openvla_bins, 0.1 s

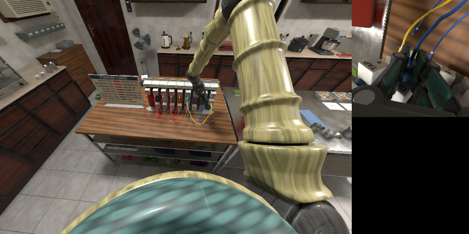R 227 -148 932, 50 61 61, -86 29 42, 13. Base. Head -17 48. Camera 827, 0 -67 -74

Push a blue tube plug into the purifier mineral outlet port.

128 128 128 129 128 128 69 128 128 128 128 128
